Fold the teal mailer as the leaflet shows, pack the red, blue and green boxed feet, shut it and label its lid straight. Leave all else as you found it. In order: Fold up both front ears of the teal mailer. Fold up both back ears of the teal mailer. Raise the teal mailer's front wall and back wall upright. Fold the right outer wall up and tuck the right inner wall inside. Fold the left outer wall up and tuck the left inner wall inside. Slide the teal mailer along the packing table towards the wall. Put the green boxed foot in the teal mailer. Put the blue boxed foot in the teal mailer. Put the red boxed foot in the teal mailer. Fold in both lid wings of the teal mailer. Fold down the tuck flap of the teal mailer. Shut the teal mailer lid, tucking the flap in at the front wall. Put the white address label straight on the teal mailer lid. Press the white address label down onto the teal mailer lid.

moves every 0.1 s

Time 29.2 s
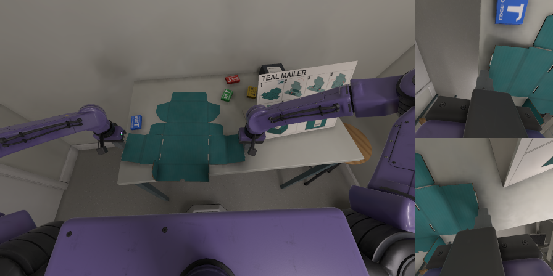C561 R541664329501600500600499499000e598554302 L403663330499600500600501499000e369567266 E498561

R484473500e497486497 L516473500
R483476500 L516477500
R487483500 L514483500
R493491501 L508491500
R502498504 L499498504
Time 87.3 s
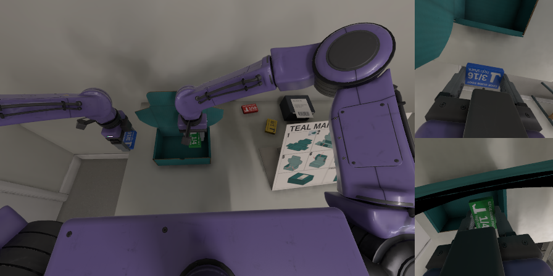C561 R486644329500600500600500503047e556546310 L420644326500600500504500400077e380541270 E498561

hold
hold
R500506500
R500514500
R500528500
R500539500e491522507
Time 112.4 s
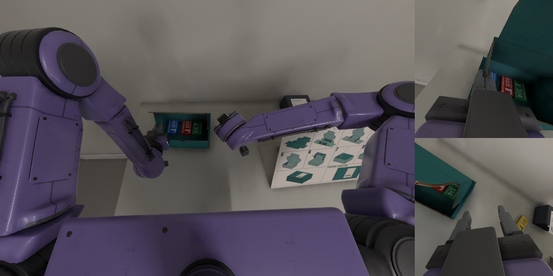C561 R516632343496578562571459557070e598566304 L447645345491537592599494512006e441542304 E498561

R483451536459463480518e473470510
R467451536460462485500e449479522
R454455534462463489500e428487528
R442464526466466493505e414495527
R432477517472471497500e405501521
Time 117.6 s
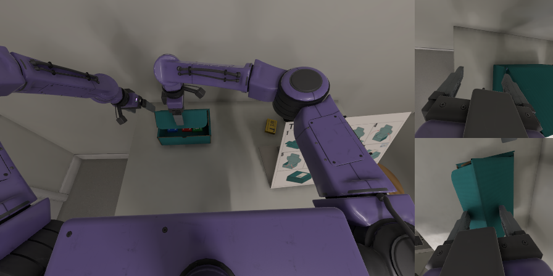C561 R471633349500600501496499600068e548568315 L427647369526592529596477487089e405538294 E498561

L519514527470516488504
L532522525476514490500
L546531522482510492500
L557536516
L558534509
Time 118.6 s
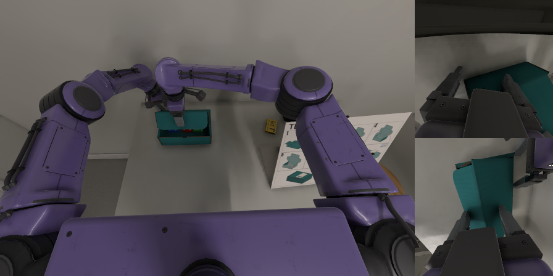C561 R472634348500600506496494600064e550567315 L455663378542591492589458482093e424572310 E498561

R502511496513499501493e511499501 L504501497500501500500
R501512496514500501500e507499501
R500512496514500501495
R500512496514500500500
R500513495513499500500
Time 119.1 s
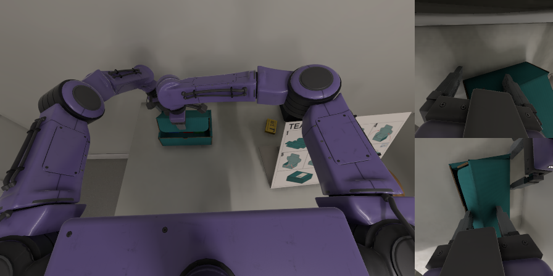C561 R472639346499597525496475597054e553567316 L456664378542590491589457481093e424572310 E498561

R500513495513499500500
R501513495512499501500
R501512495511500501500
R501513494509500501500
R501514493508500500500 L500500500
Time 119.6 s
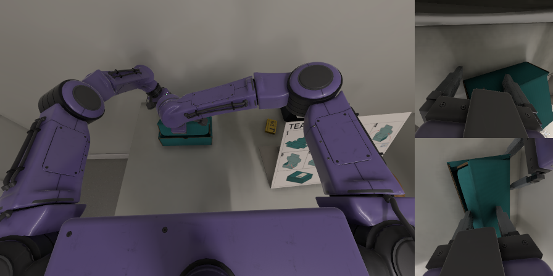C561 R473643344498591541496459591054e553565315 L456664378542590491588457481093e424572310 E498561

R500514491501499500505e498506500
R501512489488499499500e501511501
R501508487475500498510e502518502
R501507486466500498500
R500508487464500498509
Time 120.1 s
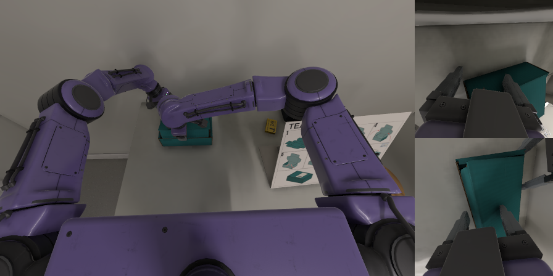C561 R473647340499597525496475597070e553570316 L456664378542591491589458481093e424572310 E498561

R500511489469500499500
R500513493477500500500
R500514495486500500500
R500512497
R500509498
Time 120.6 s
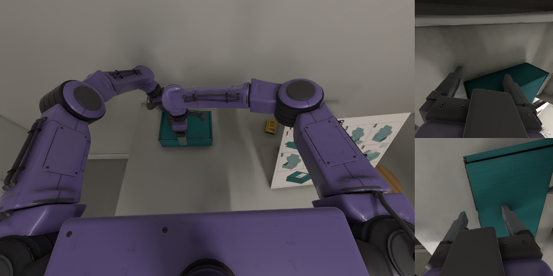C561 R473652337500600496495504600080e551576315 L456664378542591491589458481093e425572310 E498561

hold
hold
hold
R500494499e502499500 L500491505
R500485499499500500480e501496501 L500481509501501502486
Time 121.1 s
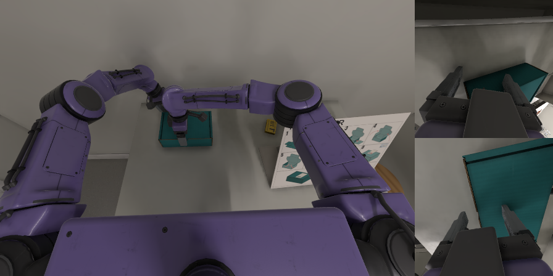C561 R473652337500600495495505600079e550577315 L456663378541591491589458481093e425572310 E498561

R500472500e504489501 L500467511503506509500
R501464500 L500456509507512518469
R508464499500503500500 L500453505509517525500
R517469497500506500500 L499456501510518527496
R533468496500511500500 L491468495504514517500
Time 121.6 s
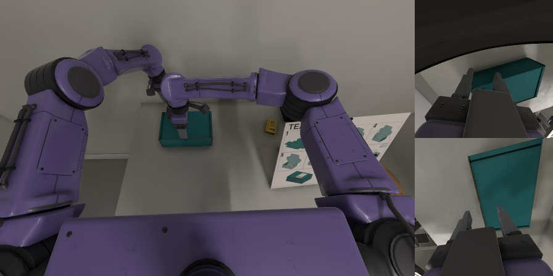C561 R476640337500600495499505600060e554570316 L456647381516599496591484462047e432558310 E498561

R547463496501516499500e550470496 L480478489497507502493
R558456495501520499500e560465491 L461484479487501484500
R563451494501523499500e563464485 L445484469481497470493
R566448493501524499500e565462478 L431482461479492459500
R568447492501525499500e564464471 L425480456481488453492
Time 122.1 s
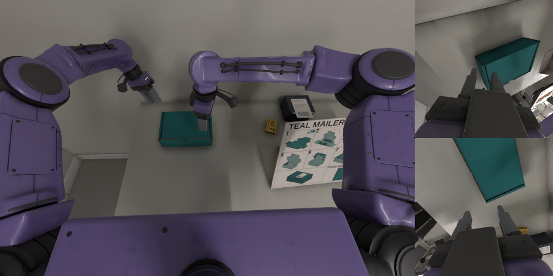C561 R496623335499600497524503597060e576556312 L441640372536591480585459466033e417556306 E498561

R570447492500525499500e563467465 L429479453485481450500
R570447492500525499500e558472461 L441480452490475450492
R568448492500524499500e553476458 L472483453495469453500
R566450492500523499500e548480457 L503487454498464457492
R562453493501522499500e542485458 L533490456500460464500
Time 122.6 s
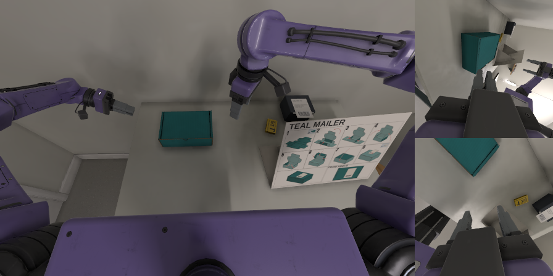C561 R526601332499600499557501582060e600545297 L424633353591542498542409499008e384564287 E498561

R558456493501520499500e536489460 L553492458500458471500
R551463495500517499500 L562494460500458477500
R538472496500513499500 L562495464499460484500
R528480498500510499500 L558495467499462488500
R518486499500507499500 L549496471498466492491
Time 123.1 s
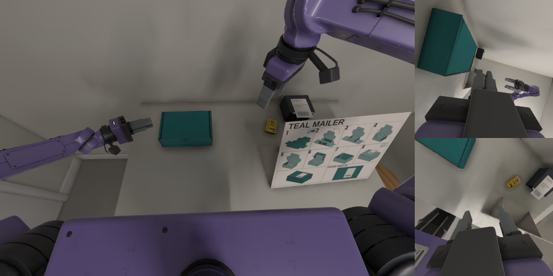C561 R543588330499600500573500569060e611542284 L446630339585515550510401512008e366571256 E498561

L539498475496472496500
L529501480495480499500
L518503486
hold
hold
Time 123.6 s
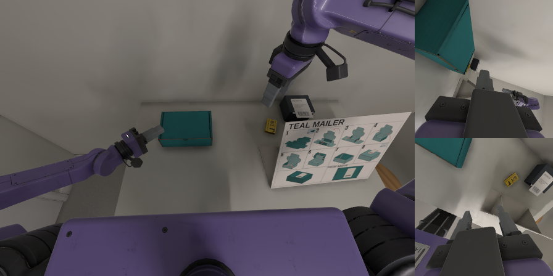C561 R545587330500600500574500567060e612542282 L456630332573516567505402518000e364577246 E498561

hold
hold
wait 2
B500500498
B500500491
B500500479
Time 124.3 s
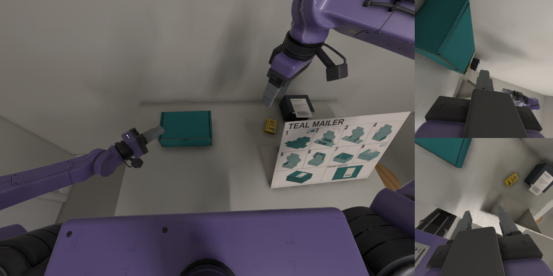C561 R545587330500600500574500567060e613542282 L456630332573516567505402518000e364577246 E498561

L501500500 B500500466
R502500499 B500500454
B500500445
R502500499 B500500437
L501500500 B500500430
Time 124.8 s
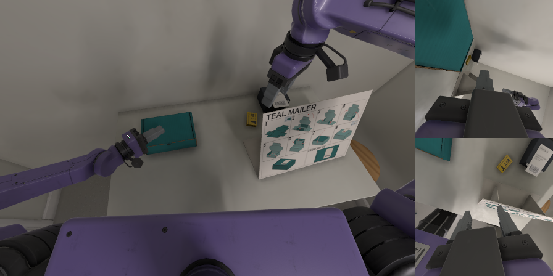C561 R545587330500600500574500567060e613542281 L456631332573516567505402518000e364577247 E498561

B500500425
R501500500 B500500423
B500500422
B500500424
L500499500 B500500427
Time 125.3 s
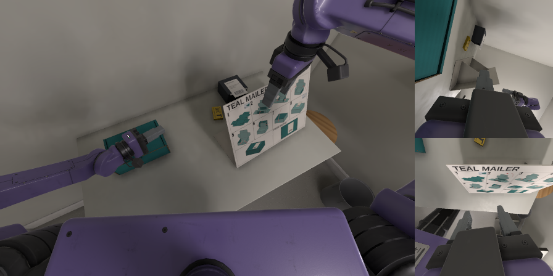C561 R545587330500600500574500567060e613542281 L456631332573516567505402518000e364577247 E498561

B500500433
B500500441
B500500450
B500500461
L499500499 B500500472
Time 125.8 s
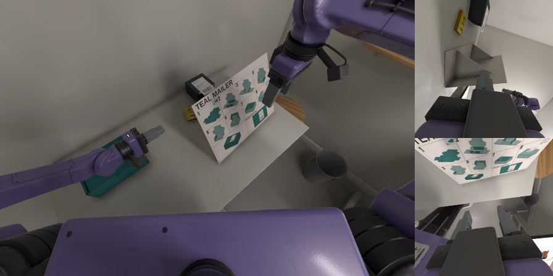C561 R545587330500600500574500567060e613542281 L456630333573516567505402518000e364577247 E498561

R498500500 B500500485
L498500499
hold
hold
hold
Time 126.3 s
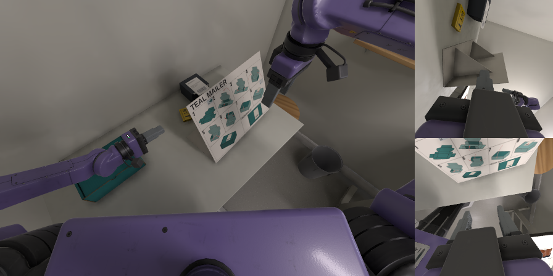C561 R545587330500600500574500567060e613542282 L456630332573516567505402518000e364577247 E498561

hold
L505501509
L510502519
L519503537
L527505553
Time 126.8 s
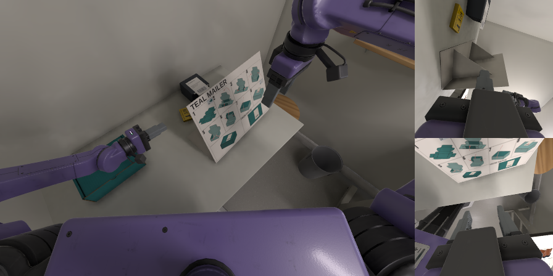C561 R545587330500600500574500567060e613542282 L458631338573516567505402518000e366575255 E498561

L535506566
L540507574
L542506577500499500500
L542506578
L541505576
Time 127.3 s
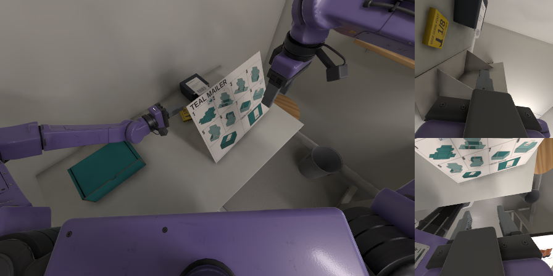C561 R545587330500600500574500567060e612542281 L471633362573516567505402518000e381574286 E498561

L538505571
L532504558
L523503543
L513501526
hold
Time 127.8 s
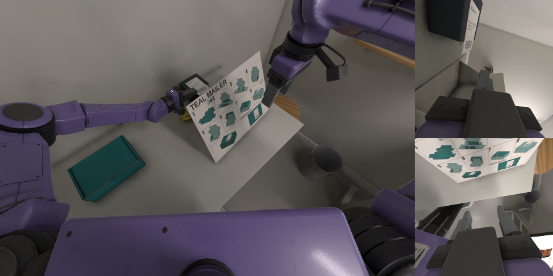C561 R545587330500600500574500567060e612542281 L485635387573516567504402518000e398578300 E498561

hold
hold
hold
hold
L503515504500499500540
L505529507500499500534
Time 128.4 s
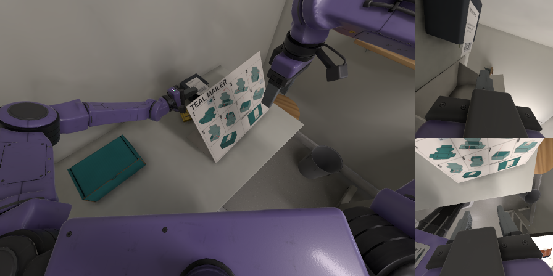C561 R545587330500600500574500567060e612542282 L485636389572516567505402518008e400579301 E498561

L507541510
L508544512500500500489
L509537516
L511527518500500500492
L511515518
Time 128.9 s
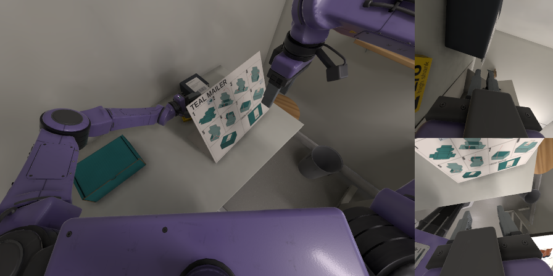C561 R545587330500600500574500567060e612542281 L489651394572516567504402518015e411589305 E498561

L509508515
L506503510
L503501505499499500484
L501499502
hold
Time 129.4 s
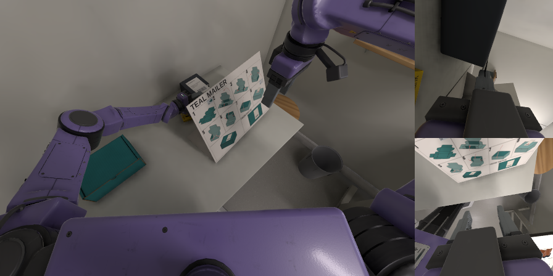C561 R545587330500600500574500567060e613542282 L491652399572515568504402518000e416592307 E498561

hold
hold
L499500501
L499496502
L499487502
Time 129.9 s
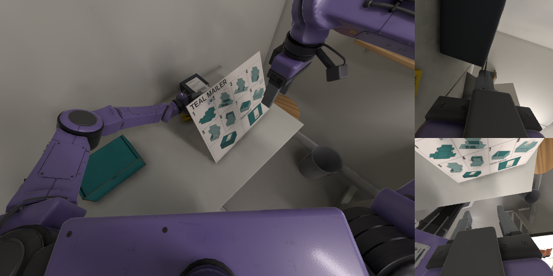C561 R545587330500600500574500567060e612542282 L491652398572515568504402518000e416591306 E498561

L498477503
L496465505
L495459504500501500500
L495465495501504499500
L494476483501509498500
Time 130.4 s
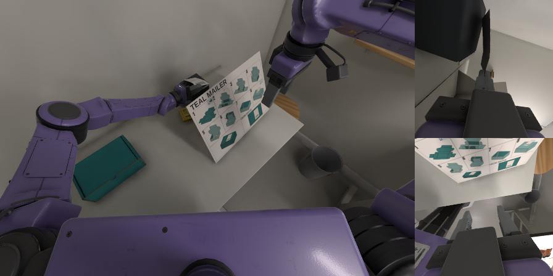C561 R545587330500600500574500567060e612542282 L490640399572516567504402519000e410583306 E498561

L490484465501516496500
L486486449501523495500
L483484436501529493500
L481484427501533492500e475479488
L480484425501535492500
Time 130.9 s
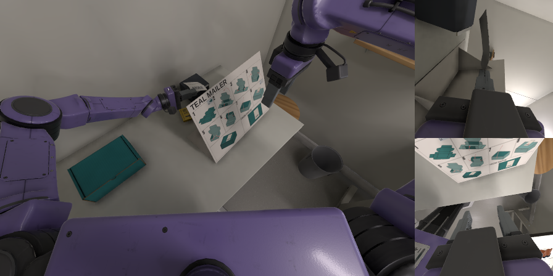C561 R545587330500600500574500567060e613542282 L485633380590509544502401516000e401575302 E498561

L481485428501534493500
L485489440501528494500
L489492455501521495500
L493495472500513497500
hold
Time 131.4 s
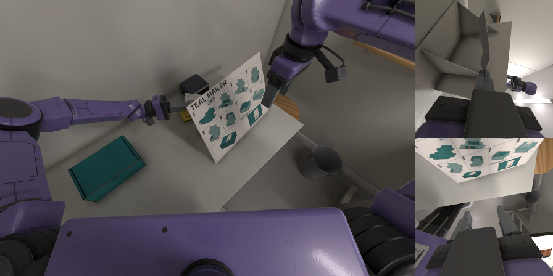C561 R545588330500600500574500567060e613542282 L479629358599501511500401514000e395572298 E498561

hold
hold
hold
hold
B500500506
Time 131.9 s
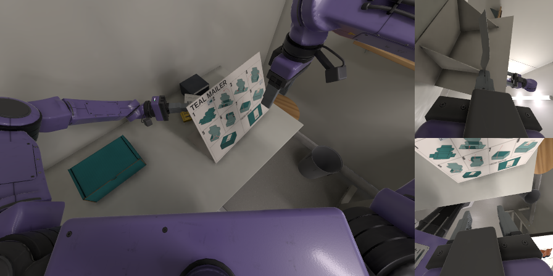C561 R545587330500600500574500567060e613542282 L478629357600501508500401514000e395572298 E498561

B500500517
B500500530
R498500500 L497500500 B500500542
B500500552
R498500500 B500500561
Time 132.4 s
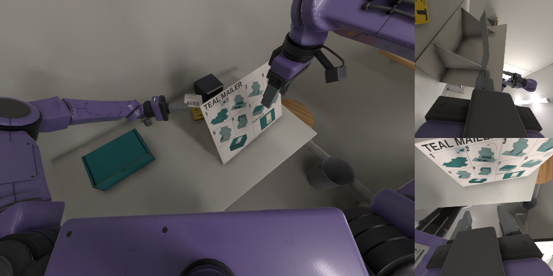C561 R544588330500600500574500567060e612542282 L478629357600501508500401514000e394572298 E498561

B500500568
R499499500 B500500574
B500500577
L499500499 B500500578
R499500500 B500500578
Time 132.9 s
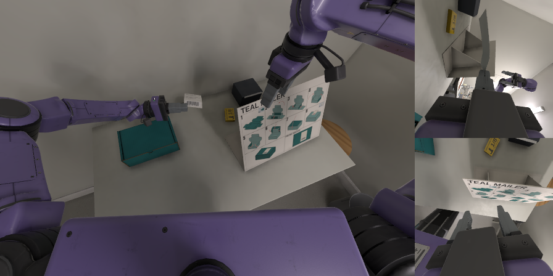C561 R544587330500600500574500567060e612542282 L478629357600501508500401514000e394572298 E498561

B500500575
B500500570
B500500563
R501500499 B500500556
L501499500 B500500546
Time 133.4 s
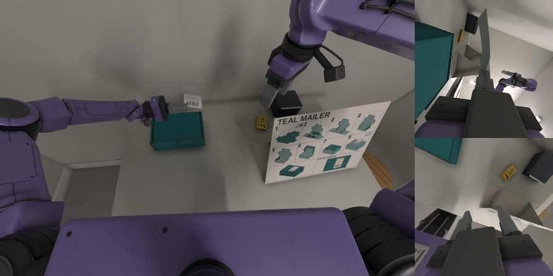C561 R544588330500600500574500567060e612542282 L478629357600501508499401514000e394572298 E498561

B500500535
R502500499 B500500522
L502500500 B500500510
L503500500
R502500500
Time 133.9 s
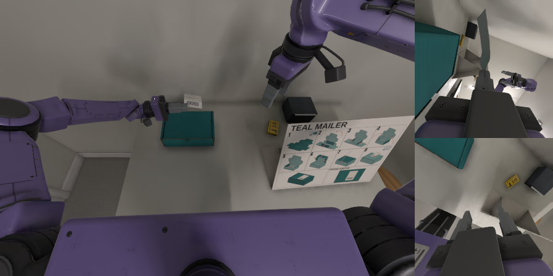C561 R544588330500600500574500567060e613542282 L478629357600501508499401514000e395572298 E498561

hold
hold
hold
R493505500503500494500 L499501492
R485511501507500487494 L498503482500501500500
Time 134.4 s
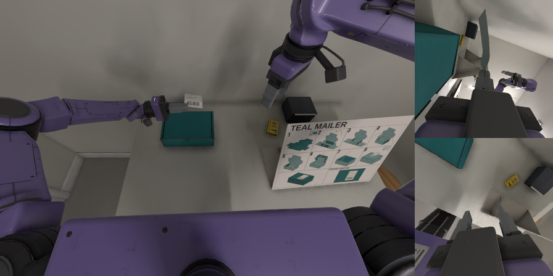C561 R544588330501600501574499567060e612542282 L478629357600501508500401514000e394572298 E498561

R470521501515498475500 L496505468500502500500
R457530502523495465496e428462535 L493507457
R446538503531490460500e402461540 L493507457501502499500
R439543503537484460495e381469536 L494506464501502499500
R437545503540476465500e373482527 L497503477
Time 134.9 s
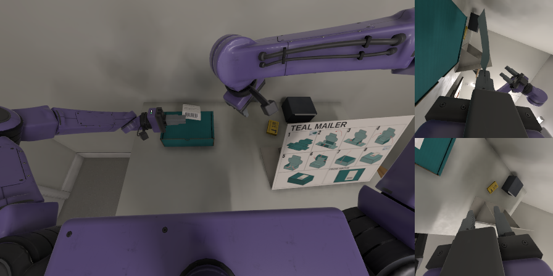C561 R529599332542585532557448564045e584528295 L477632343600500506499401514000e388570293 E498561

R436546503542469471495e373498517
R437546503541461479500e386513509
R436546503538455486495e401526504
R437545503534449493500e431542512
R437545502528445500497e465559525
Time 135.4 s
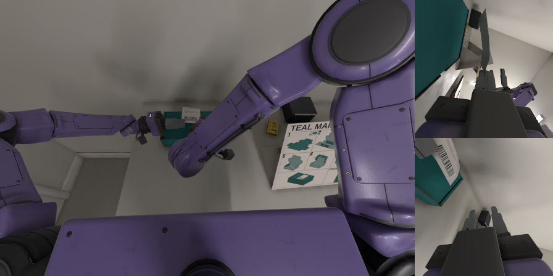C561 R504617334531538587508407537035e540533300 L476632340600500505499401514000e387570292 E498561

R440543500522444506500e495565533
R446539498517446509500e507556529
R458531497511455509500e505537517
R469523497507465508500
R481514497503478505500 L499500499
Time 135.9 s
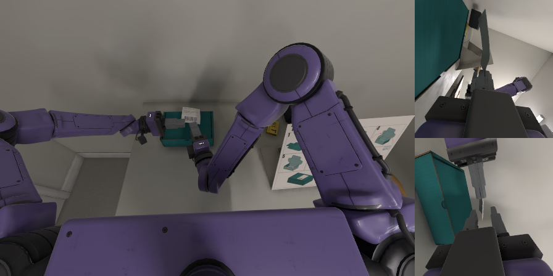C561 R483632334466515593499401515032e537552309 L476632340600500505500401514000e386570291 E498561

R491507498501488502497
R497503499500495501497
hold
hold
hold
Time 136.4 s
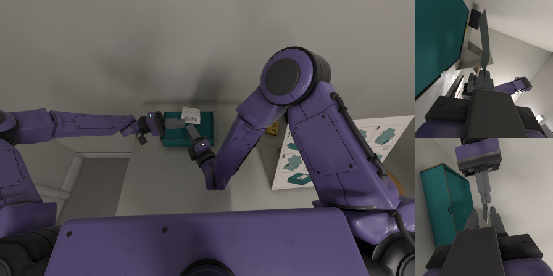C561 R481634334456513589500401514029e537552309 L476632340600500505499401514000e387570292 E498561

hold
hold
R504498509501500500500
R506497517501500500495
R503498522
R497500522
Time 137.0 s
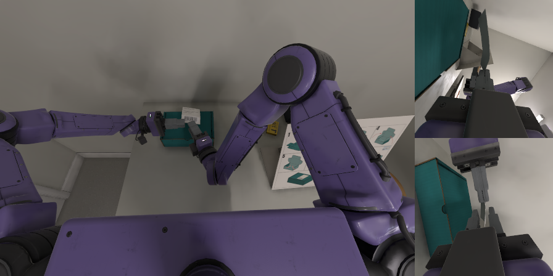C561 R482633338456512589500401514024e537551309 L476632340600500505499401514000e387570292 E498561

R496501516
R496500508500500500476
R499498503
R500498500
hold
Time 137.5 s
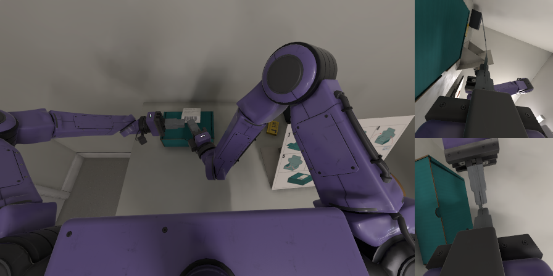C561 R481633342456512589500401513000e537550308 L476632340600500505500401514000e387570292 E498561

R500499500
hold
L501500500500500500512
hold
hold
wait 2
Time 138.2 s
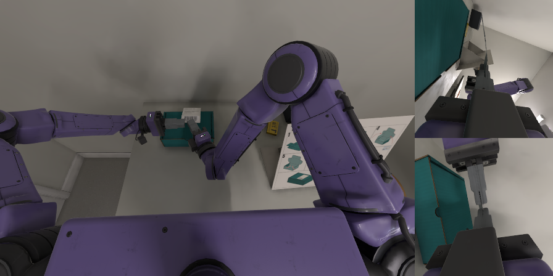C561 R481633342456512589500401514000e537549308 L476632340600500505500401513011e387570292 E498561

hold
L499500499
L491500499
L480500498
L468500499
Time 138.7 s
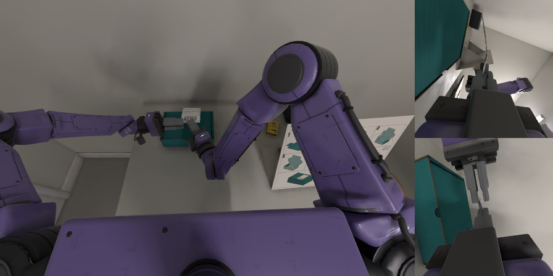C561 R481632342456512589500401513000e536549308 L474632339600500505500401514012e386570290 E498561

L462499499500501500500
L470500501503505503500
R500501500 L483502503507511507500
R501504500e503506503 L494504508514521514500
R501508500e506512506 L499506513521530520500
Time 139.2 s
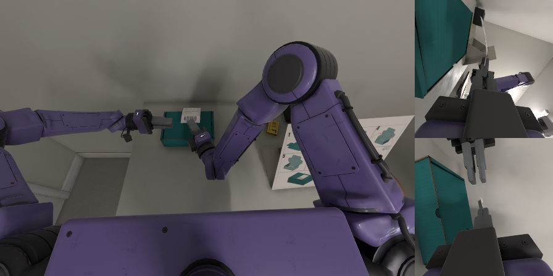C561 R481633342456512589500401513000e537550308 L464633340600507496507400507012e385568290 E498561

R501515500 L500507517527536525500
R501519500 L499508519530540528500
R501520500 L499508520533540530500
R500516499 L498508520534540531500
R500510499 L499508520536539531500
